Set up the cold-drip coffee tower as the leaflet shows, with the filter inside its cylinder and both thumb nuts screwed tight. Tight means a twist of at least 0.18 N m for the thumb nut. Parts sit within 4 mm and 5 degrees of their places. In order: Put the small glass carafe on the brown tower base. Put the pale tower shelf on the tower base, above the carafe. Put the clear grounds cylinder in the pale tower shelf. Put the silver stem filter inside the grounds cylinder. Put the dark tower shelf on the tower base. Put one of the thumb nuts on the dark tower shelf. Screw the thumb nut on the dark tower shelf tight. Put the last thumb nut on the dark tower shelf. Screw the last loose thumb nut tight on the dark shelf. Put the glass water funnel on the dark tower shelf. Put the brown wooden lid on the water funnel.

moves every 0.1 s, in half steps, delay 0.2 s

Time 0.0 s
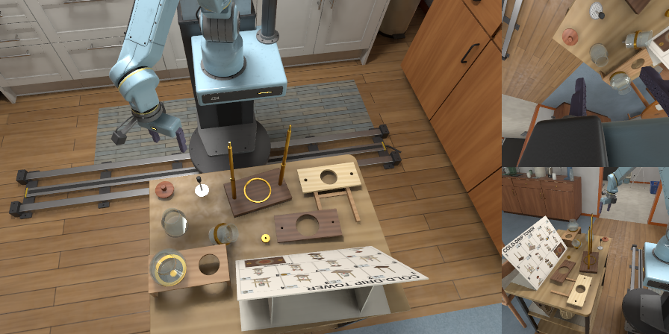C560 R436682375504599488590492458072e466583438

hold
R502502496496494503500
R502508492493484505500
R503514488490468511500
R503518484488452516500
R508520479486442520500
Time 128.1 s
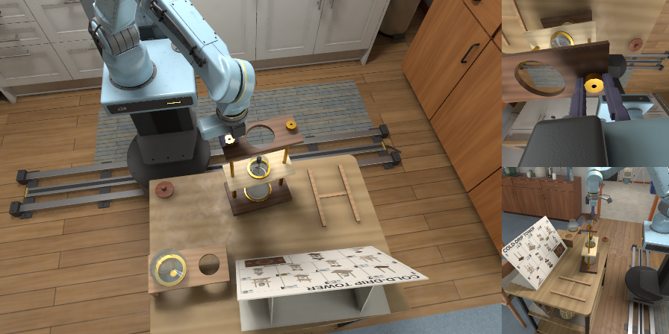C560 R487670366500600500400500494023e433594423

R497502488499610502500
R495502488500610500500
R492502489500612500500
R489502490499612502500
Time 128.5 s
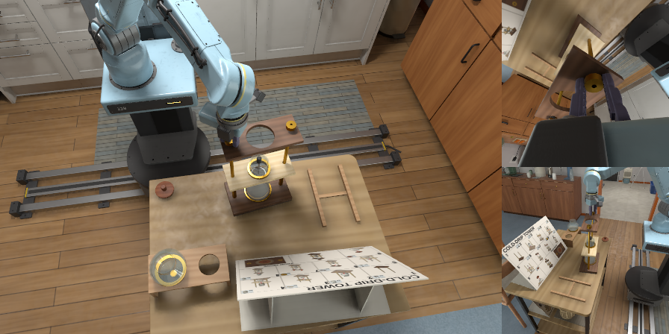C560 R486670364500600500421500562023e438595425

R487502494499610502500
R488502497500610500500e512502512
R487502498500612500500
R487502500499612502500
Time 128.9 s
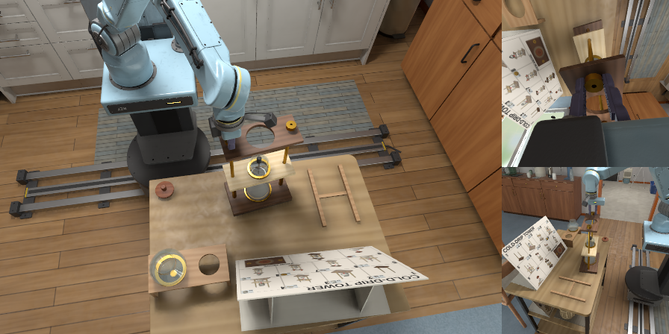C560 R484670363500600500494500600023e442596429

R488502503501610503500
R488502505500612500500
R491502509499612502500
R493502510499604502500
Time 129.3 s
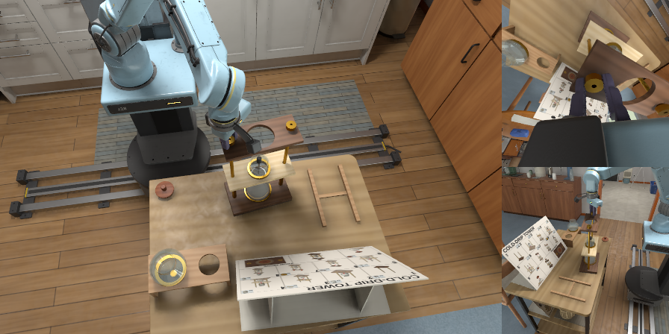C560 R482670364500600500571500570023e446596433

R495502506500564500500
R496502503500522500514
R497502501499504502510
hold
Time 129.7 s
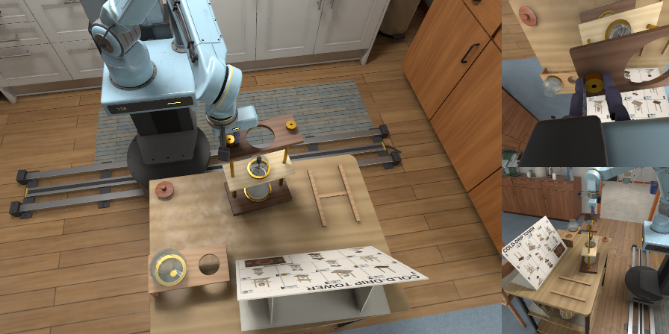C560 R481670365500600500596500527024e449597437

hold
hold
hold
R501498494500452500500
R500498487501404498500
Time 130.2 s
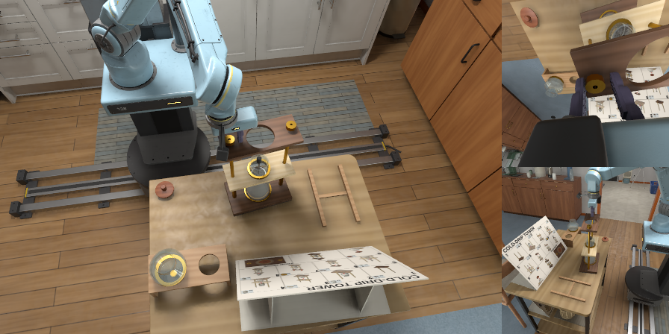C560 R481671365500600500595501531033e450597437

R503498484503388499500
R510500489500390500500
R514500494500390500500
R513500495500390500500
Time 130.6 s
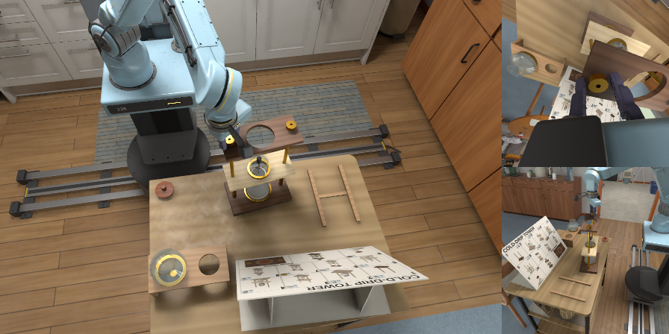C560 R482670362500600500550500587033e445596431

R514500498501390498500
R517500502502388501500
R515500505500390500500
R514502509500390500500
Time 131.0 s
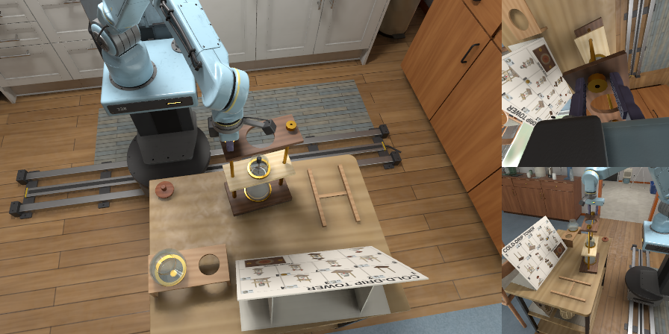C560 R485670362500600500468500595033e441597426

R508500511500390500500
R507500512502390501500
R506500514502388501500
R504500515501390498500
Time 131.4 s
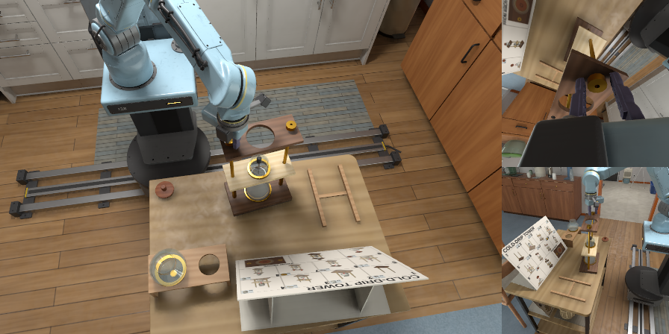C560 R487670364499600500408500539033e437596424

R499500515501390498500
R495500515500390500500
R494498513500388500500
R490500511500388500500
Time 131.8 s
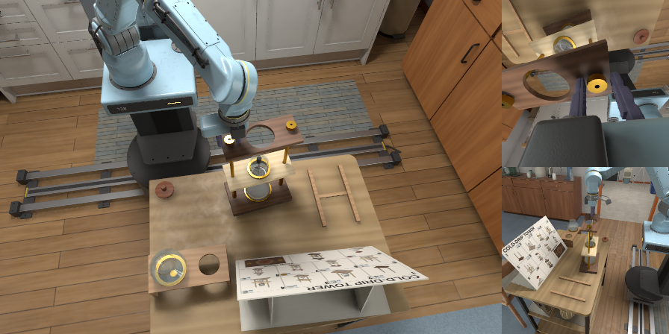C560 R487670368500600500415500448033e432595422

R487500509500392500500
R488500507500394500500
R487500505501394498500
R486500502503394499500
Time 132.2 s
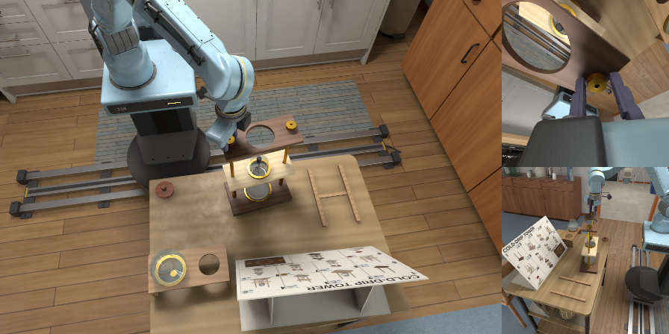C560 R485670369500600500481500402033e426593419

R486500497500396500500
R487500494500396500500
R489500490500396500500
R493500488500398500500
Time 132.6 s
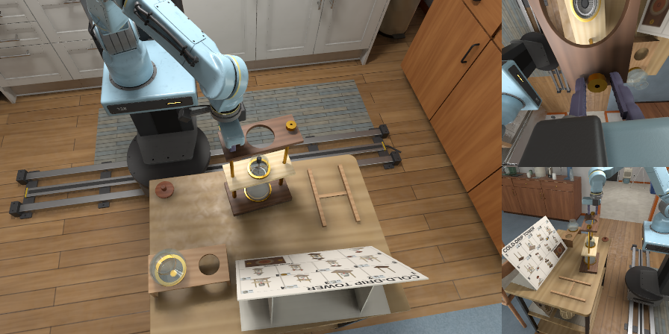C560 R482670369499600500557500418033e421594416

R498500490501422498500
R500500496501464498500
R500500500500492500482
R500500500
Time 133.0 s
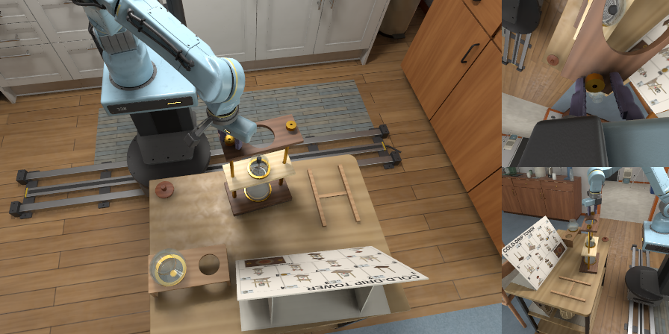C560 R481670367500600500588500452033e418595412

hold
hold
hold
hold
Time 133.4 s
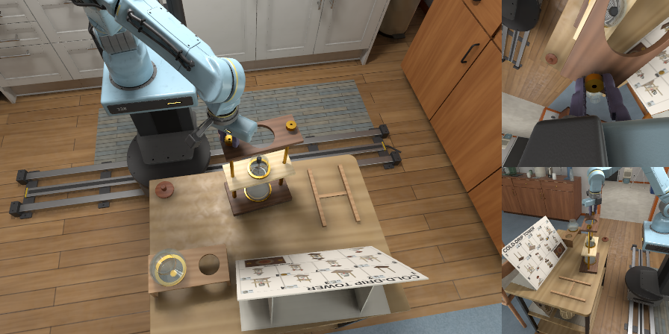C560 R481670367500600500587500451023e418595412

R499500502500522500500
R503500504500564500500
R505500507500592500500
R508500506500602500500
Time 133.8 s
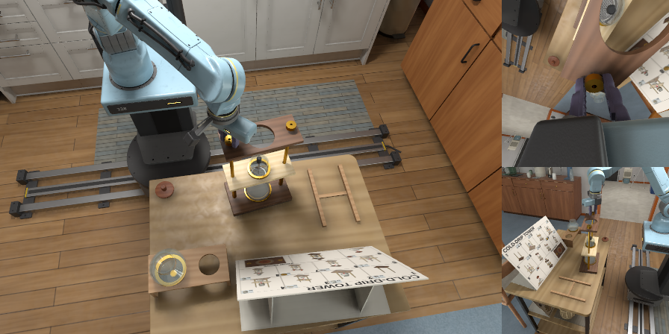C560 R482670368500600500568500427023e419595414

R509500504500606500500
R510500503499606502500
R509500500499606502500
R510502498499606502500
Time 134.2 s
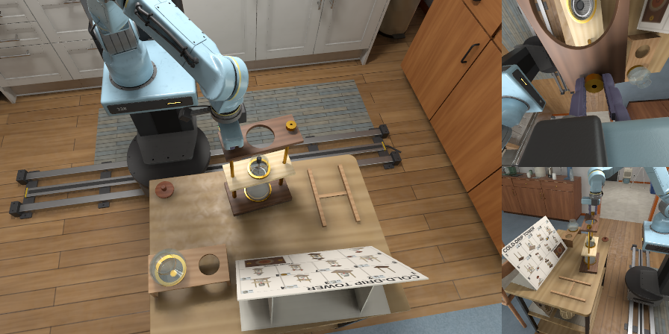C560 R484670369500600500494500400023e424594418

R509502495499604502500
R508502493499606502500
R506502492499610502500
R504502491499610502500
